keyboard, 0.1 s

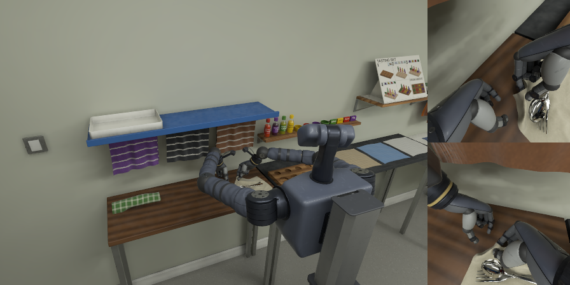R 141 907 1309, -43 79 -44, -34 31 89, 0, tips 15 42 122, 17 53 124, 6 45 63, -10 43 56, -22 42 51. L 75 932 1315, 27 88 -38, -9 -37 -92, 20, tips 15 -22 124, 15 -71 125, 6 -43 74, -10 -40 66, -21 -39 60. Base. Camera 1816, 0 45 89, 100 1 0

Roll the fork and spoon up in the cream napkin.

R> r1 s1 L> r1 i1 e2 j1
